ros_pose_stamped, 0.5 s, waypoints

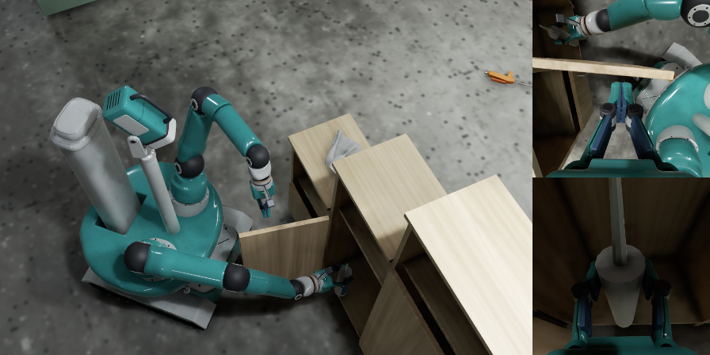R 718 97 265, 66 67 -35, 71 -70 0, 47. L 422 55 649, 20 -28 -94, -80 -59 1, 0. Camera 780 -748 2393, -20 46 -87, 93 36 -2
right_pose: {position: {x: 0.7180, y: 0.0970, z: 0.2648}, orientation: {x: -0.757, y: -0.315, z: -0.528, w: 0.221}}
right_gripper: {position: 0.0467}
left_pose: {position: {x: 0.4216, y: 0.0549, z: 0.6492}, orientation: {x: 0.879, y: -0.444, z: 0.153, w: 0.080}}
left_gripper: {position: 0.0000}

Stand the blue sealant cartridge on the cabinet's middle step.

right_pose: {position: {x: 0.6927, y: 0.0558, z: 0.4537}, orientation: {x: -0.734, y: -0.362, z: -0.515, w: 0.255}}
right_gripper: {position: 0.0409}
left_pose: {position: {x: 0.4213, y: 0.0548, z: 0.6493}, orientation: {x: 0.879, y: -0.444, z: 0.153, w: 0.080}}
